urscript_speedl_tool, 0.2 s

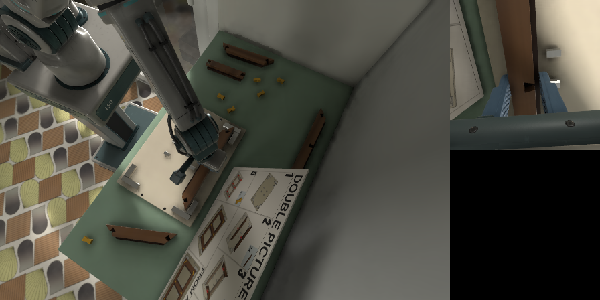R -57 633 181, 0 100 0, -87 0 49, 33. Base. Camera 1522, -1 94 33, 100 1 0

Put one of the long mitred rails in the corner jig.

speedl(in_tool([0.015, 0.003, 0.042, -0.04, -0.01, 0.04]), a=5)
rq_move(255)
set_base([0.000, 0.000, 0.00])
